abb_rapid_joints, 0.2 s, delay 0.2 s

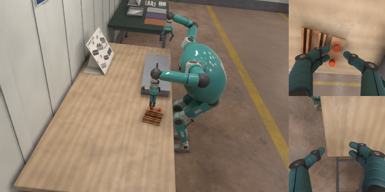R joints 134 132 -75 127 117 -110 27, 289 -439 163, 0 0 -100, 100 2 0, 60, tips 0 -39 145, 12 38 146, -12 38 146. L joints 116 124 -85 105 -74 90 -82, 379 539 81, 0 0 -100, 2 -100 0, 32, tips 0 25 144, 12 -24 146, -12 -24 146. Torso joints 337. Base. Camera 417 1869 1087, 1 -81 -58, -99 -8 8
T_ROB_R: MoveAbsJ [134.0,132.3,-75.1,126.7,117.1,-109.9,26.7], vmax, fine, tool0;
T_ROB_R: g_MoveTo 59.6;
T_ROB_R: Set_thumb [0.0,-38.9,145.3];
T_ROB_R: Set_index [11.5,37.8,146.4];
T_ROB_R: Set_middle [-11.5,37.9,146.3];
T_ROB_L: MoveAbsJ [116.3,124.2,-84.8,104.9,-74.0,90.0,-81.8], vmax, fine, tool0;
T_ROB_L: g_MoveTo 31.8;
T_ROB_L: Set_thumb [0.0,24.6,144.2];
T_ROB_L: Set_index [11.5,-24.1,145.6];
T_ROB_L: Set_middle [-11.5,-24.3,145.7];
Set_torso [336.8];
Set_base [0.0,0.0,0.0];

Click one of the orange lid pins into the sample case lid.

T_ROB_R: g_MoveTo 60.2;
T_ROB_R: Set_thumb [0.0,-39.3,145.3];
T_ROB_R: Set_index [11.5,38.1,146.4];
T_ROB_R: Set_middle [-11.5,38.2,146.3];
T_ROB_L: MoveAbsJ [113.7,124.0,-87.8,106.5,-74.7,84.2,-81.5], vmax, fine, tool0;
T_ROB_L: g_MoveTo 37.2;
T_ROB_L: Set_thumb [0.0,27.8,145.1];
T_ROB_L: Set_index [11.5,-27.3,146.6];
T_ROB_L: Set_middle [-11.5,-26.5,146.6];
Set_base [-0.1,0.0,0.0];
